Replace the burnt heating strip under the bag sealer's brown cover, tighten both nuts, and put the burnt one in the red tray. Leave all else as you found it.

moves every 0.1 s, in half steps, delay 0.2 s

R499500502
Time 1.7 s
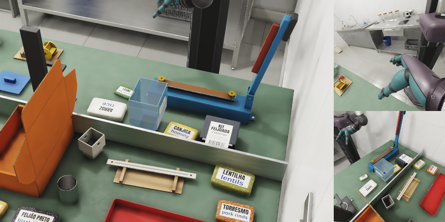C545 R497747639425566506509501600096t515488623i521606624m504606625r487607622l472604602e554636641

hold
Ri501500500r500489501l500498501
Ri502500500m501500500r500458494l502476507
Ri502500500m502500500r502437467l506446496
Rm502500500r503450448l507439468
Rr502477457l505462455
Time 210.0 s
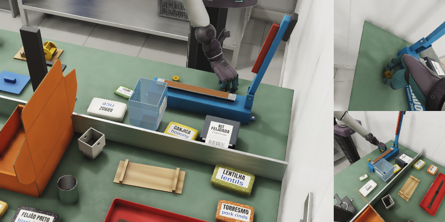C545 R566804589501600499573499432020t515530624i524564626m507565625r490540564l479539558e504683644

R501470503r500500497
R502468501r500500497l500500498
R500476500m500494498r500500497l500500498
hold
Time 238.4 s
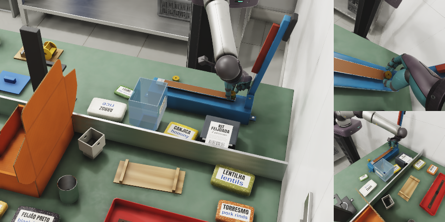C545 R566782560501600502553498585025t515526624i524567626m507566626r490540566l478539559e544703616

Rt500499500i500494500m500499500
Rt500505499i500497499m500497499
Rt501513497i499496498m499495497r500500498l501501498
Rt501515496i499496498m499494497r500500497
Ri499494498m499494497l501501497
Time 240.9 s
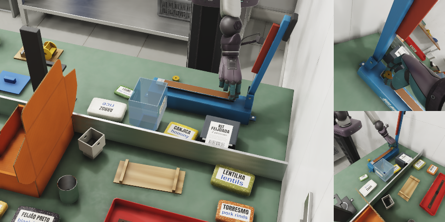C545 R566782559501600499492499400019t514529624i524562626m506563626r490543556l478542551e558659640

R501498503499556502500
hold
hold
hold
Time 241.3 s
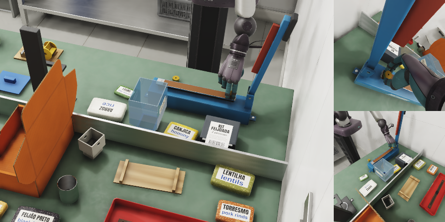C545 R566782559499600498460498408019t515529624i524562625m506563626r490543556l478542551e568660640

R501498503500502500500
hold
hold
hold
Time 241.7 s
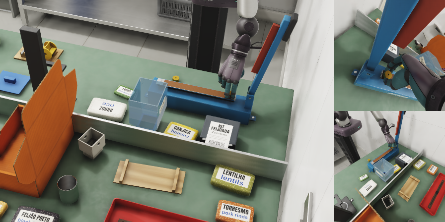C545 R566782559499600498458498409019t515529624i524562625m506563626r490543556l478542551e568660640

R501498503500496500500t502512497i499493498m500493498
R501498503500492500500t500503499i500498499m500498499
R499498502500470500500t500499500i500501500m500501500
R499498502500448500500t500497500i500503500m500503500e472496503
R498498503500430500500t500495500i500505500m500505500e428496500
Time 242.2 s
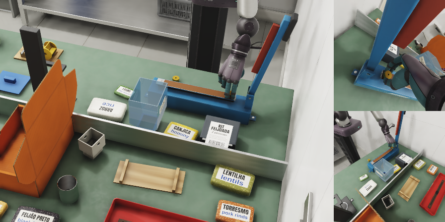C545 R566782559499600498459498409020t515528624i524563626m507564626r490543556l478542551e568660640

R497500505501420498500i500504500
R497500505501416498500t500498500i500504500r500500501l500500501
R498498503501404498500t500501500i500502500r500500503l500500503
R499496502498388499500t500501500r500497505l500499503
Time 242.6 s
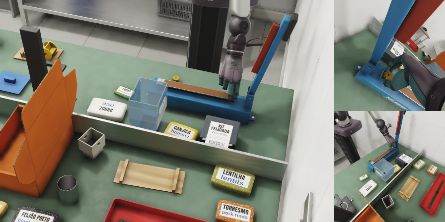C545 R566782559499600498493498400030t515523624i524568626m506569626r490543556l478542551e555660640

R499494502498374499500m500500499r500498506l501498505
R496496502498364499500r500499503l500499503e391558482
R494496501498360499500r500500502
R496498502498358499500r500500502l500500502
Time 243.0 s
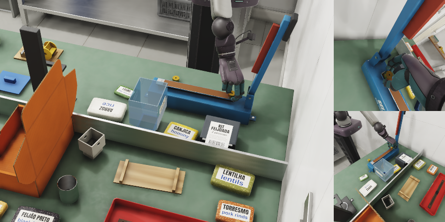C545 R566782560500600499548499412030t515524624i524570626m506569625r490540562l478540556e534665639

R496498502499358497500r500499503
R495498504501360498500r500500502
R499500504503358499500m500502501r500500502l501500501
R498500503502360501500
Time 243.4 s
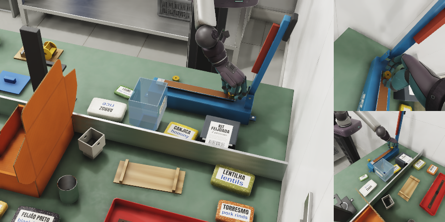C545 R566782559502600499594498466030t515524624i524570626m506568625r490540564l478540558e527677632

R498500503502358501500
R501500503500360500500l500499501
R502500504500370500500
R502498501502388501500
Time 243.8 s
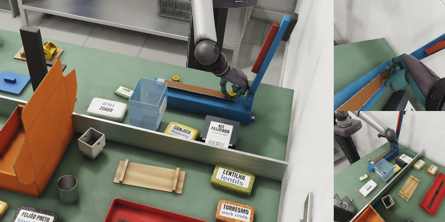C545 R565782559501600500592499538030t515524624i524570626m506569626r490540566l479540559e533692622

R502498501503418499500
R503498502
hold
hold
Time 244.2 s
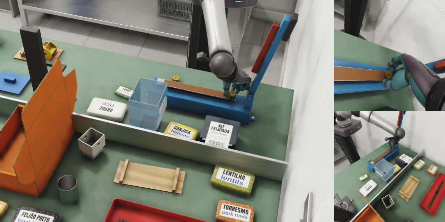C545 R565782559501600501558499582030t515524624i524570626m506569626r490540566l478539559e542702616

hold
hold
Rt500502500i500497500m500497500
Rt500505500i500494500m500494500
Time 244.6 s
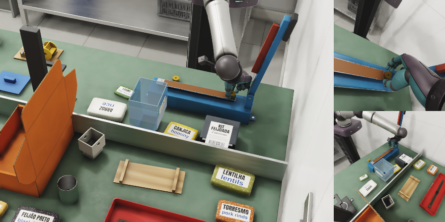C545 R566782560501600502553498585030t515524624i524570626m506569626r490540566l478539559e543703616

Rt500505500
Rt500499500i500494500m500494500
Rt500499500i500494500m500497500
Rt500503499i499498499m500498499
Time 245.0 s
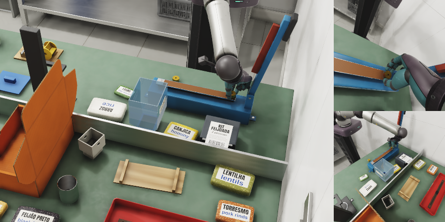C545 R566782559501600502553498585023t515526625i524564626m506564626r490540566l478539559e544703616

Rt501512498i499497499m500497498r500500499l501500499
Rt501518496i499495498m500494497r500500497l501500497
Ri499493498m500493497
R501498503500516500500t501517495i498491497m500491496r500500497l501500497
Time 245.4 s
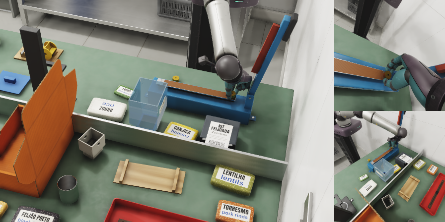C545 R566782559501600502553498585020t515528625i524563626m506563626r490540565l479539558e544703616

R499498504499542502500r500500497l501501497
R498498503499576502500e452450525
R499498502498604499500t502518495m499491497r500500497l500500498
R499498502498624499500r500501497l500500498
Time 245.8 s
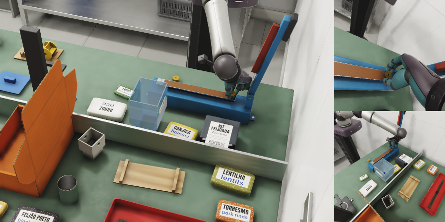C545 R566782560501600501566499575019t514528624i524562625m507563625r490540561l479540555e540700617

R499498502499636497500t503518495l500500498
R499498502500640500500r500501498l500501498
R499498502501642498500
R499498502498642499500
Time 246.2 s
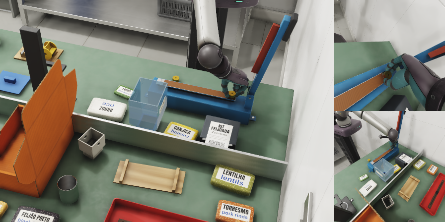C545 R566782559501600500598499519019t514528624i524562625m506562625r490541558l479540552e530686626

R499498502498642499500r499501499l500501499e501408563
R498498503498642499500
R498500503500642500500
R499500504499642502500t503519495r500502499l500501500
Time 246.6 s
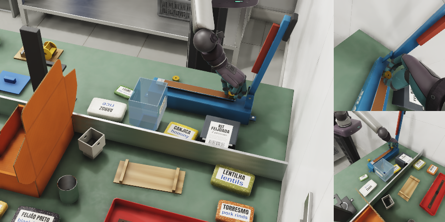C545 R566782559502600499586498448019t514528625i524562625m506562625r490541557l478541551e528672636

R499500504499640502500
R499500504499624502500
R499500504499602502500
R499500504499580502500
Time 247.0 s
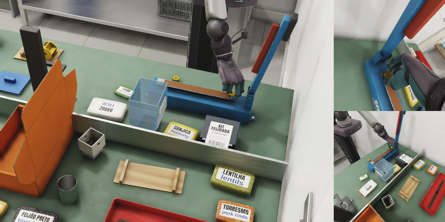C545 R566782559501600499530499404019t513529624i524562625m506563626r490543556l478542551e540662640

R501500503499568502500e655490503
R499500502499560502500e666502508
R500498500499556502500
R500498500499550502500t503516495i498489497m500489496
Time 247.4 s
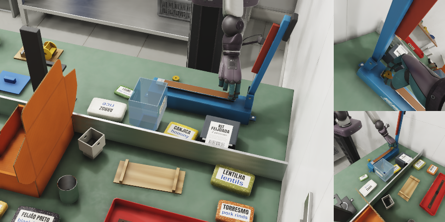C545 R566782560500600498489498401019t514530624i524564626m506564626r490543556l478542551e562659640

R500498500499548502500
R502500501502540501500
R501500503502528501500
hold
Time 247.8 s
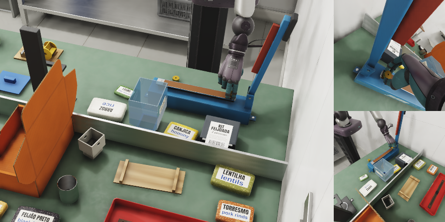C545 R565782559499600498464498407019t515529625i524562626m506562626r490543556l478542551e572660641

hold
hold
hold
R501500503500498500500t502514496i499492498m500492497
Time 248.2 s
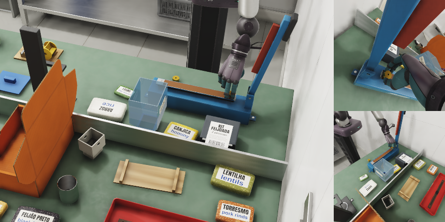C545 R565782559499600498458498409019t515529624i524563626m506563626r490543556l478542551e572661641

R501500503498494499500t501505499i500497499m500497499
R501500503498480499500t500499500i500501500m500501500
R501498503498468499500t500497500i499503500m500503500e511498502
R501500503500458500500t500495500i499505500m500504500e486496500
R499500504503448499500t500495499i500506499m500506499r500499502l500500502
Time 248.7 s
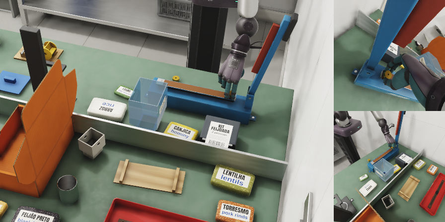C545 R566782559499600498464497407023t515527625i524565626m506565626r490543556l478542551e573660641

R498500503503442499500t500498500i500504500m500504499r500498506l501498505
R496498502501434498500i500501500r500499504l501497505
R496496502498430499500t500501500m501500500r500497504l501498505
R497494501498414499500t500501500r500498504l500500503
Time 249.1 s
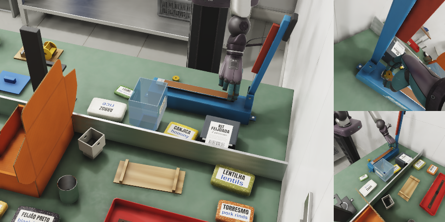C545 R566783560499600499492499400032t515523624i524570626m506570625r490541561l479540555e561660640

R498494499498394499500l500500502
R498494499498376499500t500501500l500500502
R496496499498366499500r500501502
R494496501498362499500
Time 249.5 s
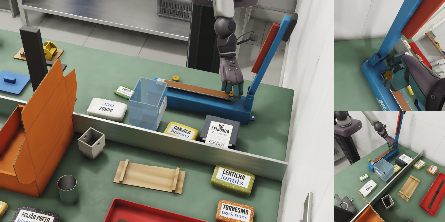C545 R566782560500600499540499408030t515524624i524569626m507570625r490539564l478539558e538663639

R495498504498360499500
R495500504501358498500
R497500505501358498500e495594436
R501502506503358499500
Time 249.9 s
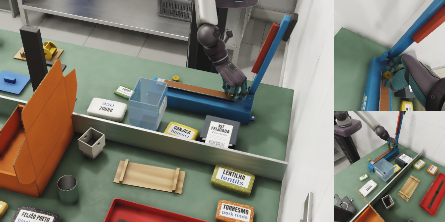C545 R565782559501600498590498457029t515524624i524569626m506568625r490540566l478539559e527674635

R498500503500358500500
R498500503502358501500
R499500502502360501500
R502500504502370501500
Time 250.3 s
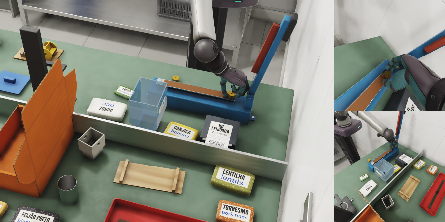C545 R565782559502600499596499529030t515524624i524569626m507569625r490540566l478539559e530688625

R502498504502388501500
R502498504502418501500
hold
hold
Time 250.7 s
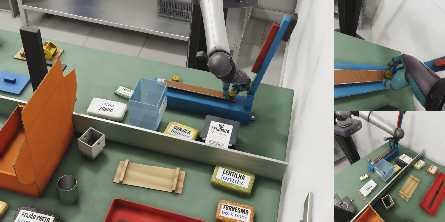C545 R565782559501600501561499579030t515524624i524569626m507569625r490540566l478539559e541701617

hold
hold
hold
Rt500502500i500497500m500498500
